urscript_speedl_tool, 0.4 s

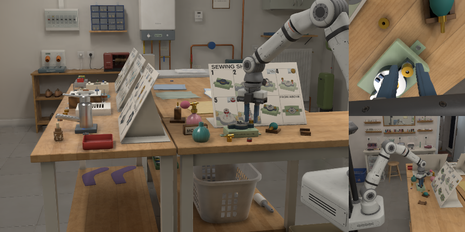R 310 395 1670, -1 100 1, 83 1 -55, 27. Base. Camera 460, 0 22 98, 100 0 0

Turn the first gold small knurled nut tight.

speedl(in_tool([0.000, 0.000, 0.001, 0.00, -0.01, -0.36]), a=5)
rq_move(255)
set_base([0.000, 0.000, 0.000])
